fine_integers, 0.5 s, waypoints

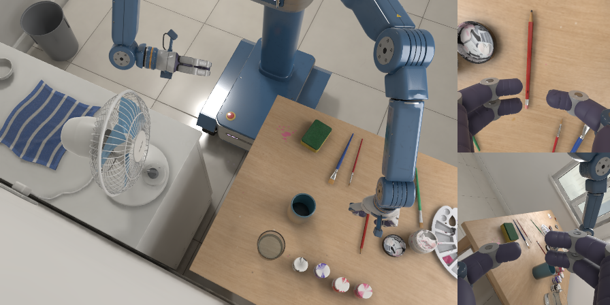R 462 -14 292, -35 91 -23, 45 38 81, 24, tips 0 -22 129, 12 19 130, -12 19 130. L 594 553 81, 2 6 -100, 15 -99 -6, 24, tips 0 22 129, 12 -19 130, -12 -19 130. Camera 967 324 1196, -31 -19 -93, -44 90 -3
46152,-1406,29174,-2332,-20774,-14740,2373,0,-2169,12899,1151,1909,13023,-1151,1918,13025,59429,55279,8149,-30726,-2306,-323,2397,0,2176,12905,1152,-1931,13012,-1152,-1931,13012

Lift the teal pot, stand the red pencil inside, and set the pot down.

45757,243,29385,-2340,-20021,-15264,2383,0,-2056,12921,1151,2007,13083,-1151,1993,13103,59807,56402,7154,-30628,-2378,-539,2390,0,2086,12928,1152,-2031,13086,-1152,-2032,13086
